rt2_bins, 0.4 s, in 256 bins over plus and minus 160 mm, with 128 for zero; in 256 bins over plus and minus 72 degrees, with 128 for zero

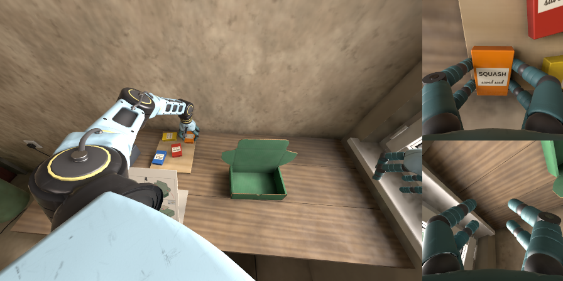R 585 -206 310, 21 2 -98, -6 100 1, 44, tips 19 -30 131, 19 30 131, -19 30 131, -19 -30 131. L 490 528 28, 6 4 -100, -59 81 0, 47, tips 19 31 131, 19 -32 131, -19 -32 131, -19 31 131. Base. Head 40 50. Camera 113 51 705, 49 41 -77, 64 -77 0

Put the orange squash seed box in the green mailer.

0 128 128 128 128 128 128 154 128 128 128 128 128 128 128 128 128 128 128 128 120 115 168 128 128 128 182 128 128 128 128 128 128 128 128 128 128 128 128 128 128 128 128 128
